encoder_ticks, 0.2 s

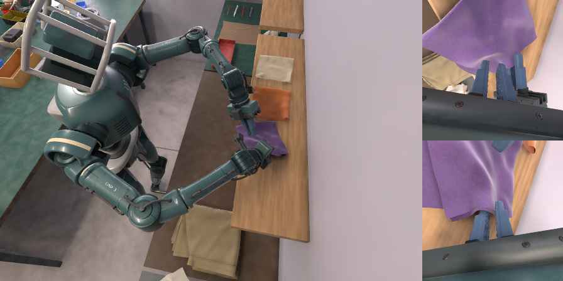R joints 94 28 -89 70 103 -46 -103, 664 -48 1179, 46 60 -65, 42 50 76, 11. L joints 103 25 -90 83 88 -62 -59, 595 11 1212, 45 -39 -80, 72 -38 59, 13. Torso joints 501. Base. Camera 526 -489 1929, -9 52 -85, 99 17 0
3113,2368,1038,2844,3222,1529,873,11,3214,2327,1030,2996,3055,1341,1381,13,501,0,0,2048

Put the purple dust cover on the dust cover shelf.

3115,2386,1030,2877,3204,1546,907,11,3215,2327,1029,2996,3054,1341,1382,13,501,0,0,2048
